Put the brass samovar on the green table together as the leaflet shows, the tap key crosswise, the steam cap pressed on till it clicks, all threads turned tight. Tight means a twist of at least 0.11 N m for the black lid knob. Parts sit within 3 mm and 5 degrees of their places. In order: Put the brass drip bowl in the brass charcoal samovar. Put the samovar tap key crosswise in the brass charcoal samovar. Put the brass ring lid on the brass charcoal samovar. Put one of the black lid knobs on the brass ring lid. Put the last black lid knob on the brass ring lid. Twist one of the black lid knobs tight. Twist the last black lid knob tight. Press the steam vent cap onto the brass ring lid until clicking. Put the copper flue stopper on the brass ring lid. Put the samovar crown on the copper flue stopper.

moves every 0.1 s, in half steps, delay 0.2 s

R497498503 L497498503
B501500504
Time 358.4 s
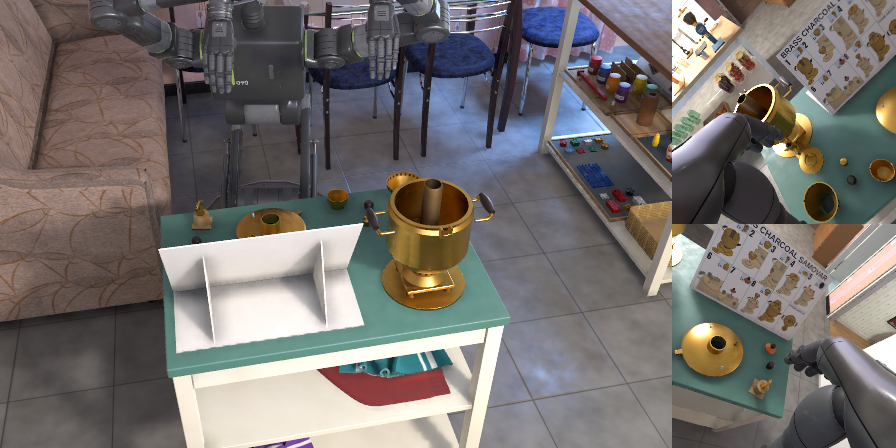C540 R429731673500600500500500400096t515488623i521606624m504606625r487607622l472604602e352699706 L520717666500600500500500600096t515512623i521394624m504394625r487393622l472396602e562719732

B504499516
B508498531
L500498500 B512498546
B516497557
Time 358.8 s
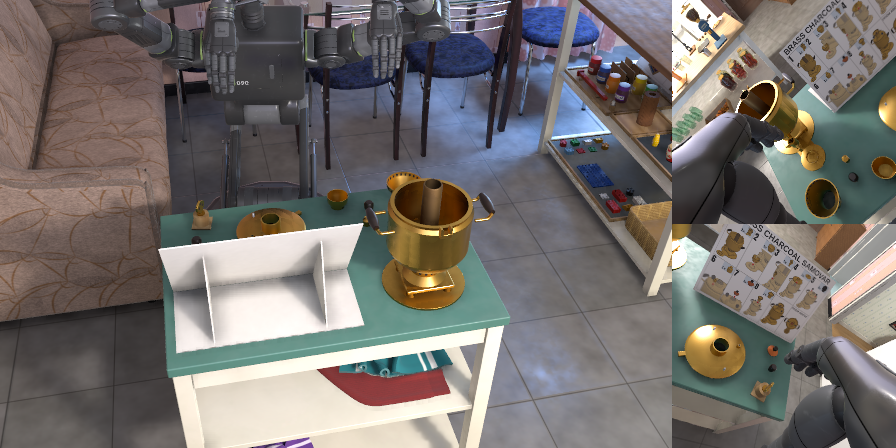C540 R432731672500600500503500400096t515488623i521606624m504606625r487607622l472604602e353699704 L523717668500600500497500600096t515512623i521394624m504394625r487393622l472396602e563720734

B518497567
R498498501 B519497571
B520497573
B519497570
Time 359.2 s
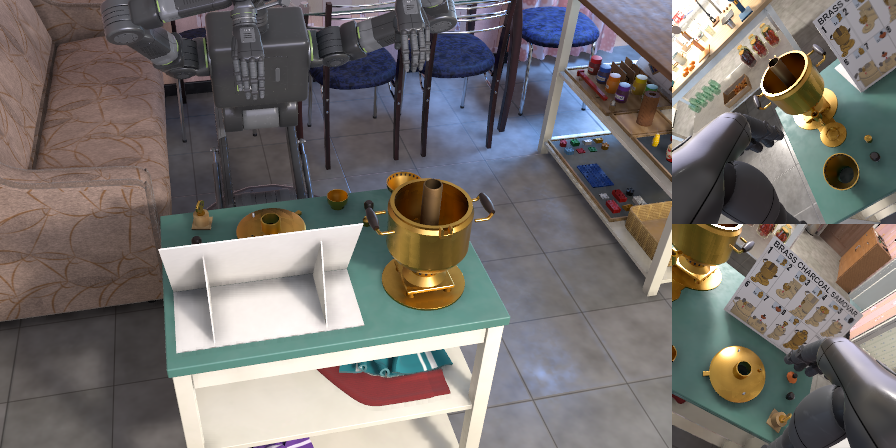C540 R451731665500600501521501402096t515488623i521606624m504606625r487607622l472604602e365699685 L541717677500600500479500598096t515512623i521394624m504394625r487393622l472396602e568720748

B517497564
B514497553
B511498541
B507499527
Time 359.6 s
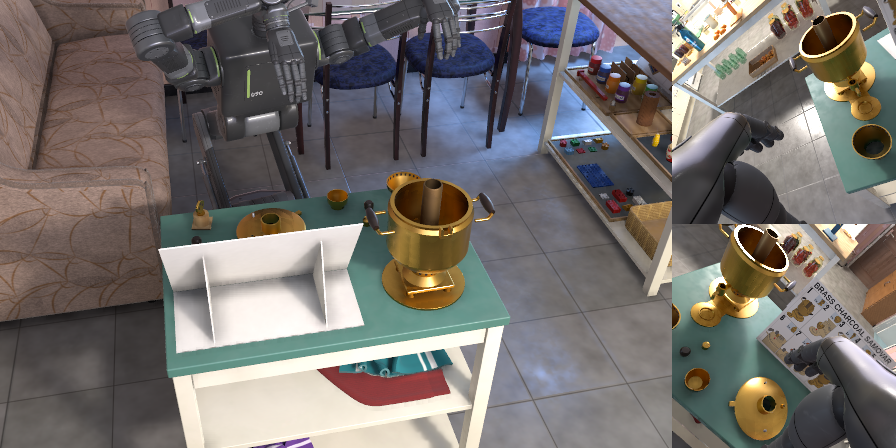C540 R473731663499600500540501408096t515488623i521606624m504606625r487607622l472604602e386699665 L559717692500600500460500592096t515512623i521394624m504394625r487393622l472396602e571720768

B503499511
hold
hold
hold
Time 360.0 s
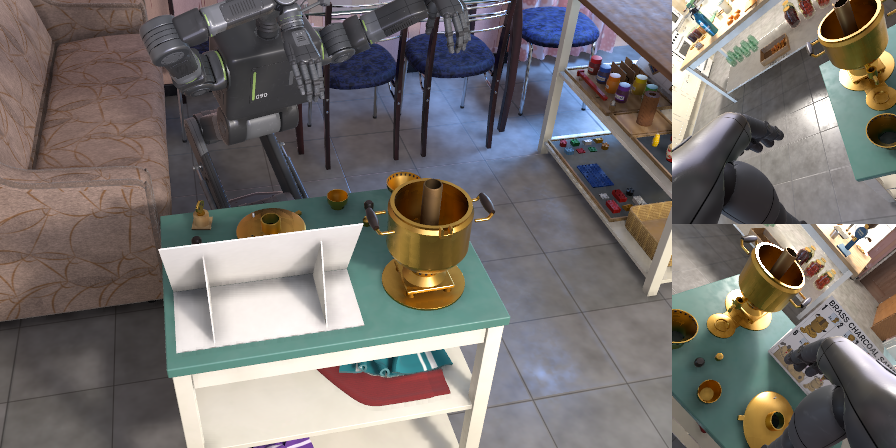C540 R480731663499600500546500411096t515488623i521606624m504606625r487607622l472604602e396699657 L564717698500600500454500589096t515512623i521394624m504394625r487393622l472396602e571720777

hold
hold
hold
hold
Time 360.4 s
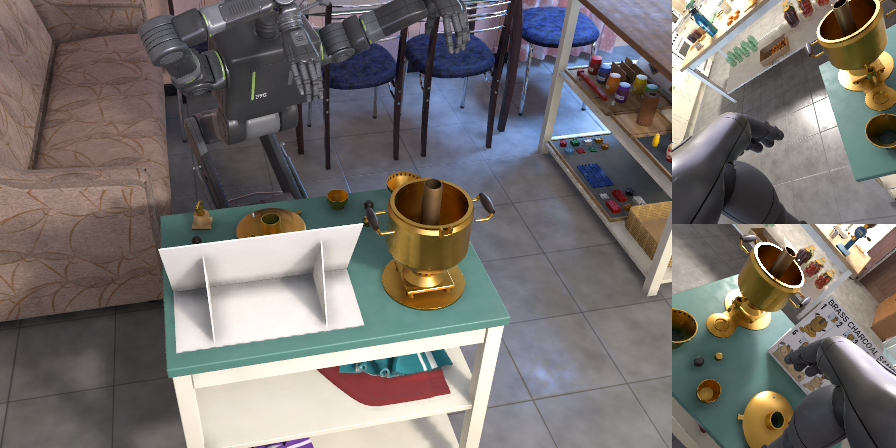C540 R480731663500600500546500411096t515488623i521606624m504606625r487607622l472604602e395699657 L564717698500600500454500589096t515512623i521394624m504394625r487393622l472396602e571720776

hold
Ri499500500m500493500r500499500
Ri497500500m500467494r500480501l501492504
Ri495500500m501445473r501448487l503463506
Rm502451457r502438457l507439486
Ri497500500m502474462r502460448l506448460
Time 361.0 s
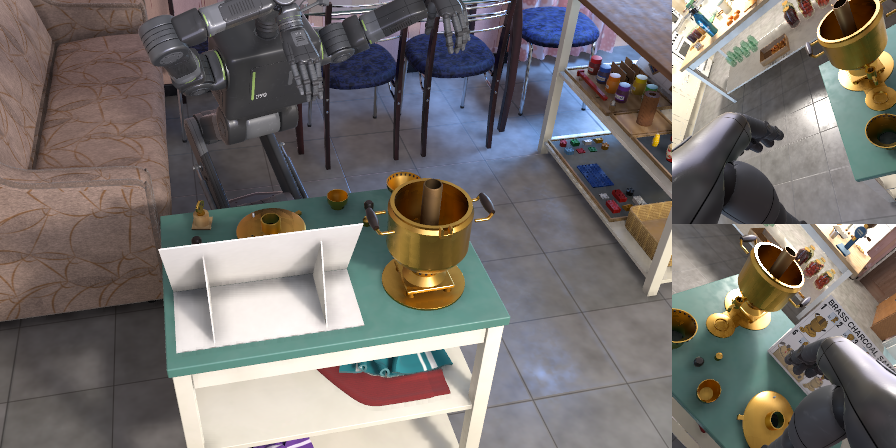C540 R480731663500600500546500411096t515488623i520606624m504601625r487605622l472604602e395699657 L564717698500600500454500589096t515512623i521394624m504394625r487393622l472396602e571720776

Rr502488462l504475456
Rm500497492r501499488l500497472
Rm500500494r500500498l500500492
Rm500500496r500500498l501500498
